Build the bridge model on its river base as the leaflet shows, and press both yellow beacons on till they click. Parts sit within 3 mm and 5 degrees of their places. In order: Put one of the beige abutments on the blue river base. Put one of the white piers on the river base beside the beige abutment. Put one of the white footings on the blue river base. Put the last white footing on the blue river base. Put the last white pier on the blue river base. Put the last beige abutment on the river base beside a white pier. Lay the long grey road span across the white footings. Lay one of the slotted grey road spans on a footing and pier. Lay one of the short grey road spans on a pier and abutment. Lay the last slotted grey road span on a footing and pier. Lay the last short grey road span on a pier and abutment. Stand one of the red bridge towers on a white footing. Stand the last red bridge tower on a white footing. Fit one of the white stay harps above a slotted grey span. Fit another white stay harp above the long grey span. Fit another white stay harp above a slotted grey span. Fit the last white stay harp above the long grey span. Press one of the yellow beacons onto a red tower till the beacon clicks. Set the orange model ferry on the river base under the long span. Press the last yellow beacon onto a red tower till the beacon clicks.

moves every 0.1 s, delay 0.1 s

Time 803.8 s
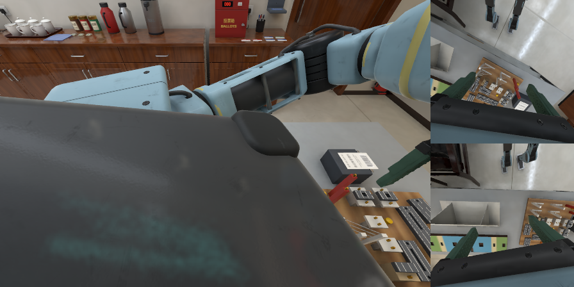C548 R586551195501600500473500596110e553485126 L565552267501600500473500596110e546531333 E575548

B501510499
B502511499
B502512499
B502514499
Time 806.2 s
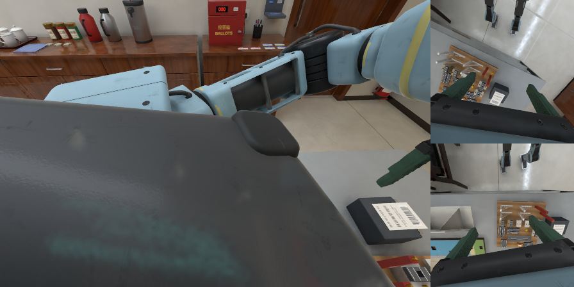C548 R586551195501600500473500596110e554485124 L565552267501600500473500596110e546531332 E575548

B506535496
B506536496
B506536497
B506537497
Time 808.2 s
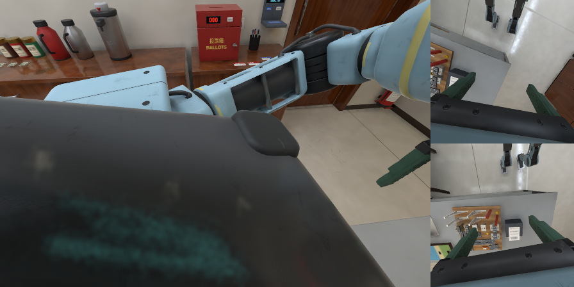C548 R586551195501600500473500596110e554485124 L565552267501600500473500596110e546531331 E575548

B507540496
B507541496
B506540496
B506540496
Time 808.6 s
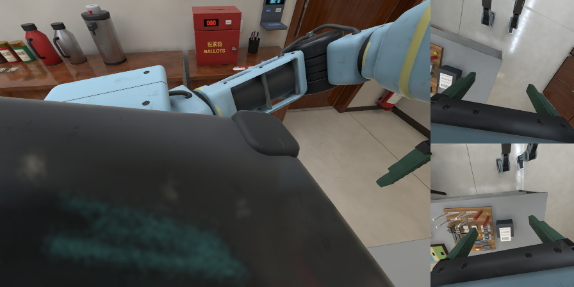C548 R586551195501600500473500596110e554485124 L565552267501600500473500596110e546531331 E575548

B506539496
B507539495
B507539495
B506538496
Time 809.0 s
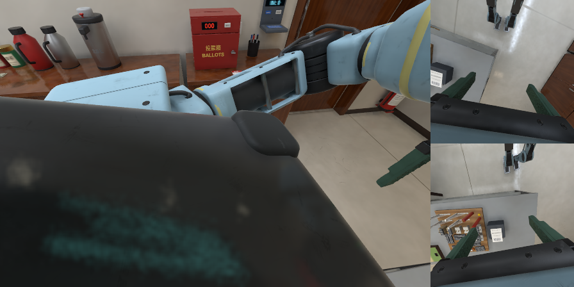C548 R586551195501600500473500596110e554485124 L565552267501600500473500596110e546531331 E575548

B506538496
B506537496
B506537496
B506536496
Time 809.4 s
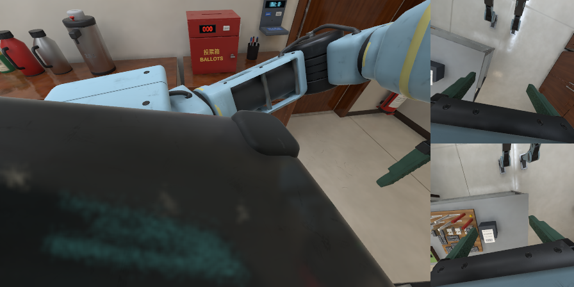C548 R586551195501600500473500596110e554485124 L565552267501600500473500596110e546531332 E575548

B506536496
B506535497
B505534497
B505533496
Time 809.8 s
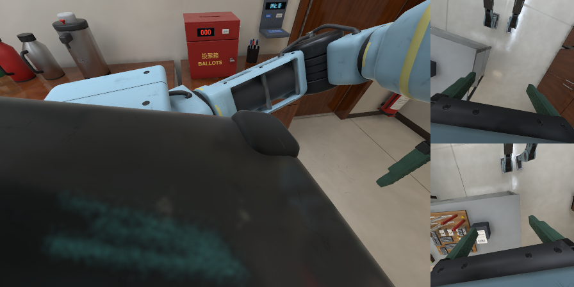C548 R586551195501600500473500596110e554485124 L565552267501600500473500596110e546531332 E575548

B505533496
B505532497
B505531497
B505530497
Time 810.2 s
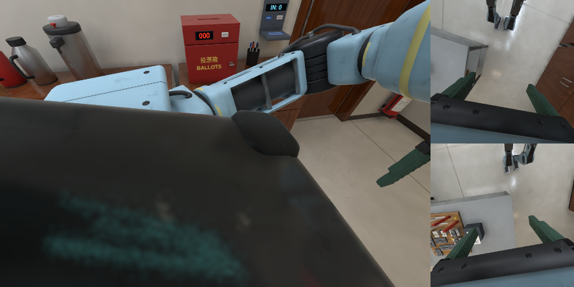C548 R586551195501600500473500596110e554485124 L565552267501600500473500596110e546531332 E575548

B505529497
B505528497
B505527497
B504526497
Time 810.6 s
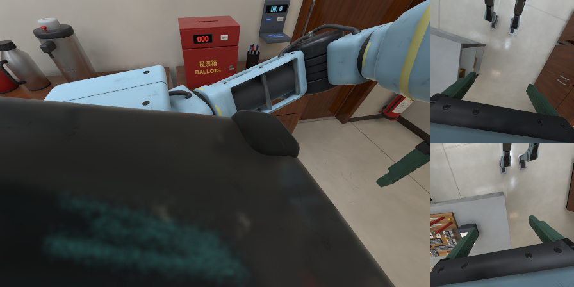C548 R586551195501600500473500596110e554485125 L565552267501600500473500596110e546531332 E575548

B504526497
B504525497
B504523498
B503522498
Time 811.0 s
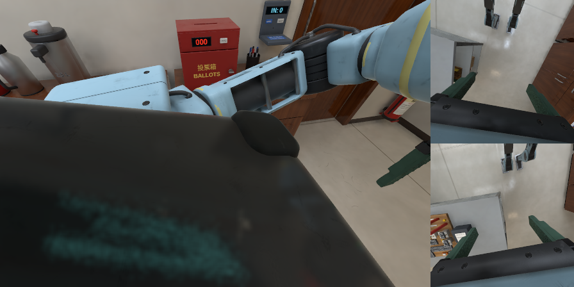C548 R586551195501600500473500596110e554485125 L565552267501600500473500596110e546531332 E575548

B503521498
B503519498
B503518498
B503517498
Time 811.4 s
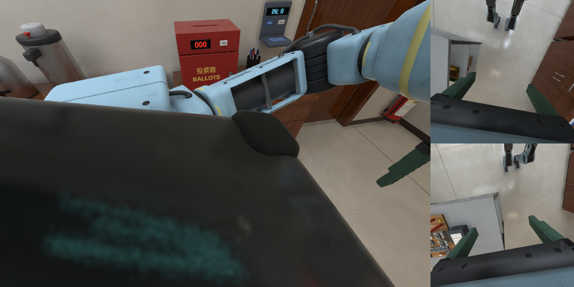C548 R586551195501600500473500596110e554485125 L565552267501600500473500596110e546531332 E575548

B503516498
B503515498
B502514498
B502513499
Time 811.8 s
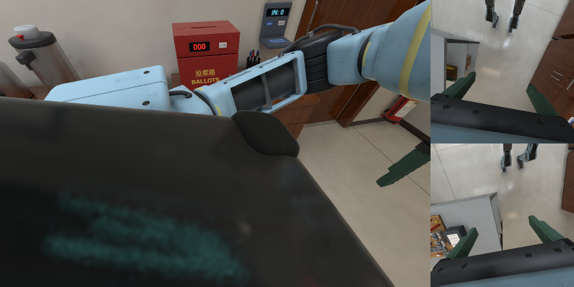C548 R586551195501600500473500596110e554485125 L565552267501600500473500596110e546531333 E575548

B502511499
B502509499
B501508499
B501507499
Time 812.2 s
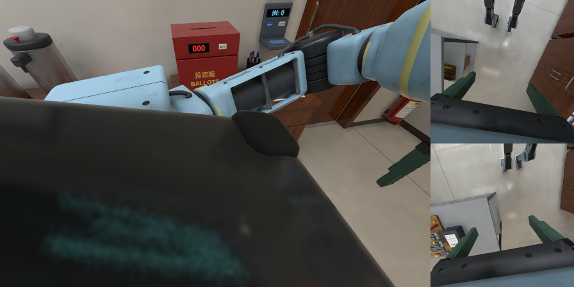C548 R586551195501600500473500596110e553485125 L565552267501600500473500596110e546531333 E575548

B501506499
B501505500
B500504500
hold
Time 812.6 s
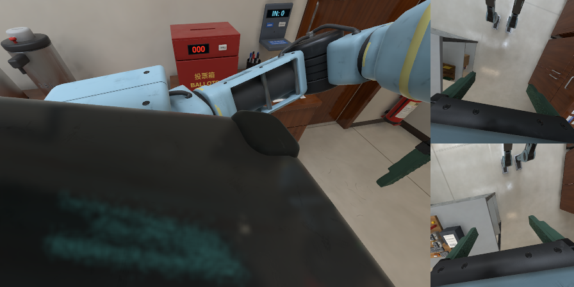C548 R586551195501600500473500596110e553485126 L565552267501600500473500596110e546531333 E575548

hold
hold
hold
hold
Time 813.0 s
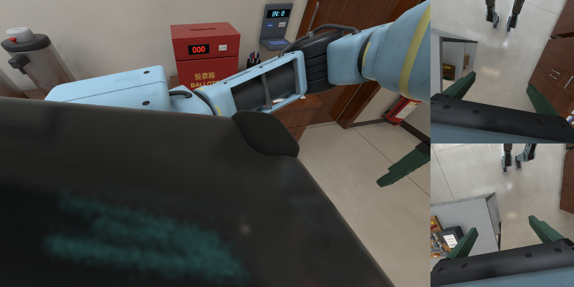C548 R586551195501600500473500596110e553485126 L565552267501600500473500596110e546531334 E575548

hold
hold
hold
E497500
E484500
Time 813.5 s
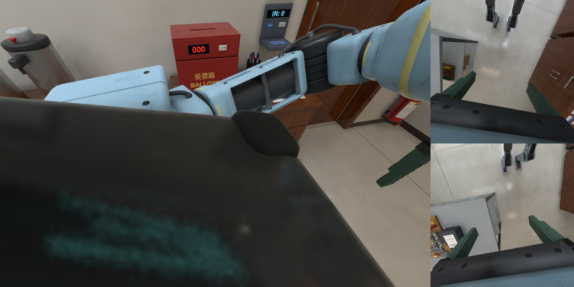C548 R586551195501600500473500596110e553485126 L565552267501600500473500596110e546531334 E575548

E462501
E435502
E407503
E381503
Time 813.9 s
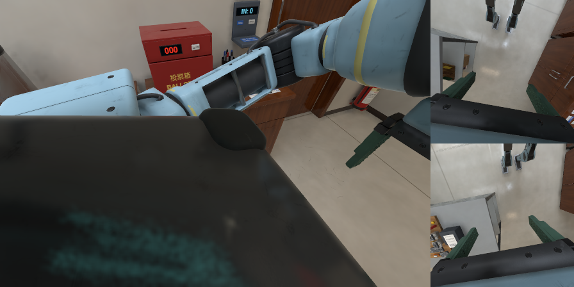C548 R591551212501600500456500590110e572485138 L557552278501600500456500590110e526531340 E564548

E360503
E344504
E334504
E330505
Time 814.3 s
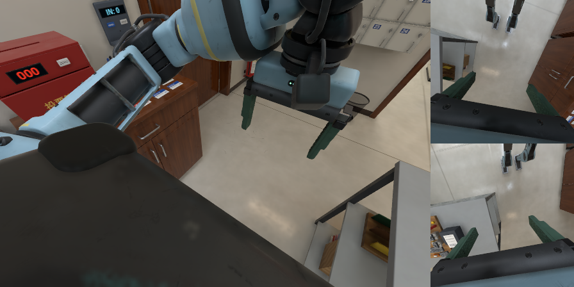C549 R585551269501600501412500548110e612485197 L519552303500600501412500548110e458531336 E529549

E334504
E343504
E358504
E378503
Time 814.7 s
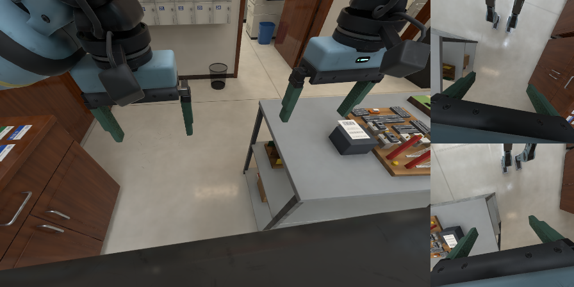C550 R539550317500600501403500478110e606484281 L466551299500600501403500478110e399531283 E488550

E403503
E432502
hold
hold
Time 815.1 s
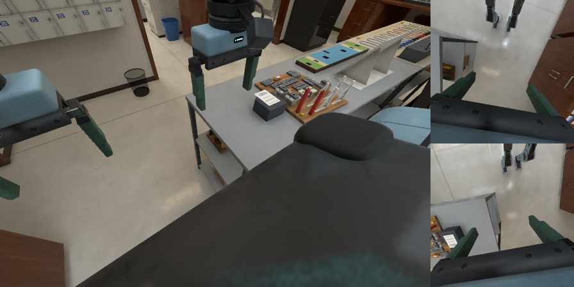C551 R501550326500600501420500440110e578484320 L442551280500600501420500440110e387530238 E464551

hold
hold
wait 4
B502501499
B505502498
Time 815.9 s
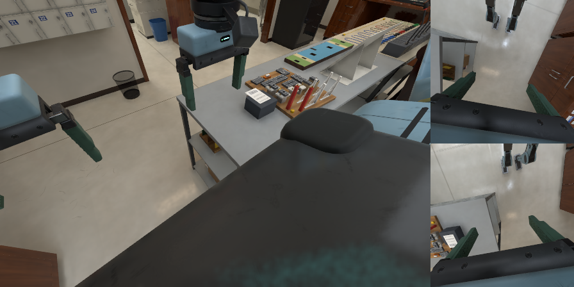C551 R498550326500600501422500438110e575484323 L440551278500600501422500438110e387530235 E462551

B508504496
B511505494
B515506493
B518508492
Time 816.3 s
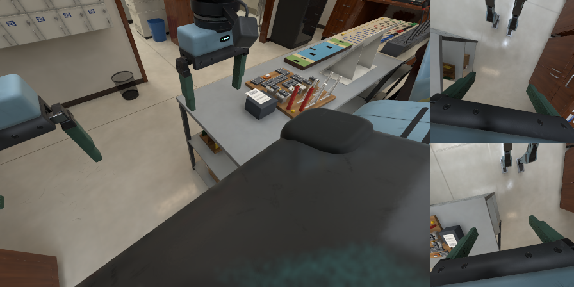C551 R498550326499600501422500438110e574484323 L440551278499600501422500438110e386530235 E462551

B521509490
B524510488
B527512487
B530513486
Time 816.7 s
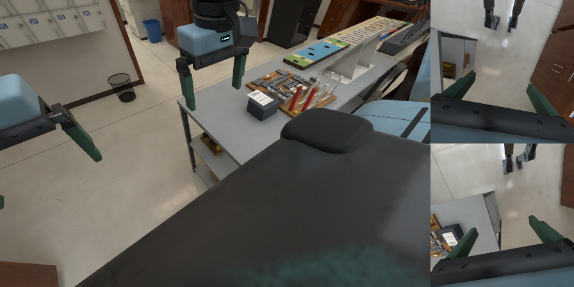C551 R498550326499600501422500438110e574484323 L440551278499600501422500438110e386530235 E462551

B532514484
B535515482
B538517481
B541518480
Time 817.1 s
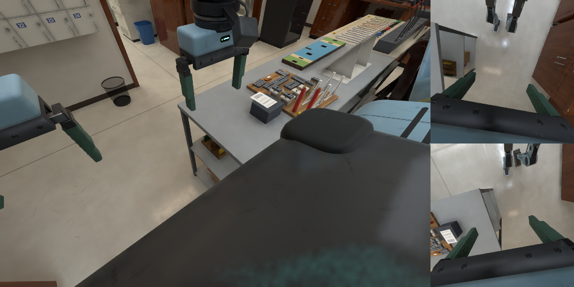C551 R498550326499600501422500438110e575484323 L440551278499600501422500438110e386530235 E462551

B544518479
B546519478
B548521477
B550522476
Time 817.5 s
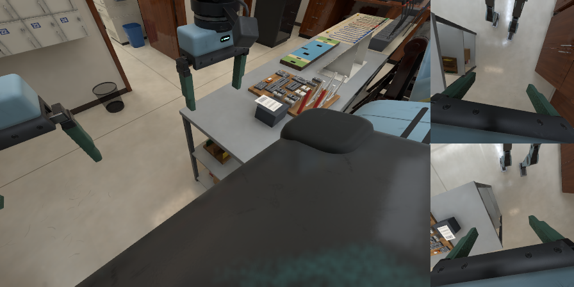C551 R498550326499600501422500438110e575484323 L440551278499600501422500438110e387530235 E462551

B553522474
B555523473
B557524473
B559524472
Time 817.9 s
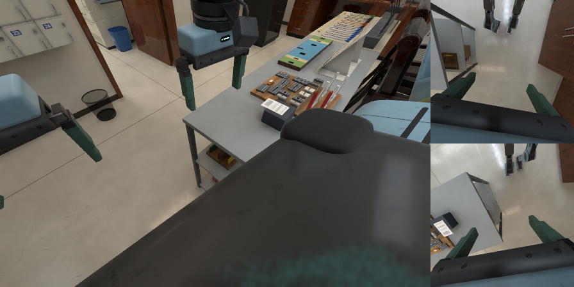C551 R498550326499600501422500438110e575484323 L440551278499600501422500438110e386530235 E462551

B561525471
B562526470
B563527469
B564527469
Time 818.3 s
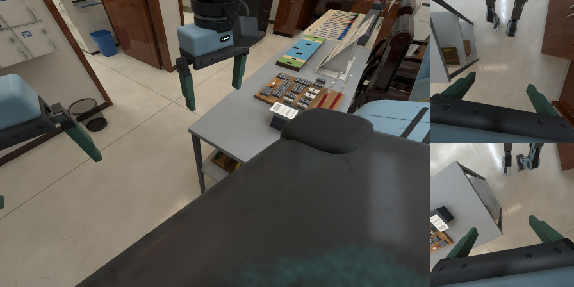C551 R498550326499600501422500438110e575484323 L440551278499600501422500438110e387530235 E462551

B565527468
B566527468
B568528467
B569528467
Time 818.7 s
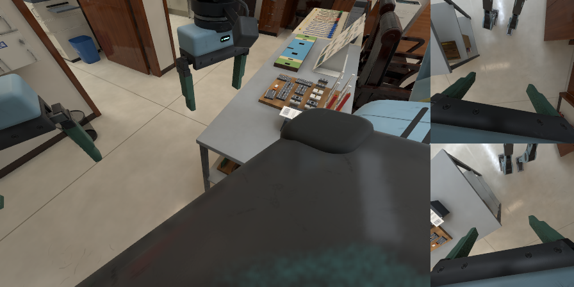C551 R498550326499600501422500438110e575484323 L440551278500600501422500438110e387530235 E462551

B569528467
B569529467
B569529467
B569529466
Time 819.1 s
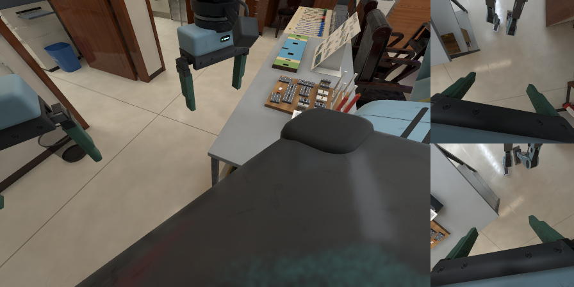C551 R498550326499600501422500438110e572484324 L440551278500600501422500438110e383530238 E462551

B569529466
B569528467
B569528467
B569528467
